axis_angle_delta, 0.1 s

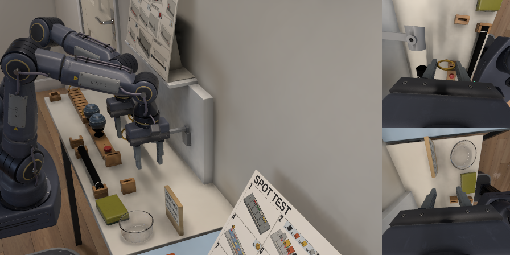R 392 -408 180, -1 0 -100, -100 -1 1, 50. L 401 -163 149, 0 1 -100, -100 -1 0, 46. Base. Camera 32 -1609 954, 33 82 -47, 92 -38 -2

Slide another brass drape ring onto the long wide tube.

right position: 0.0 0.0 0.0
left position: 4.0 -1.1 -0.1; rotation: -0.92 -0.38 -0.07 0.5; gripper: 4.0
base: 0.0 0.0 0.0
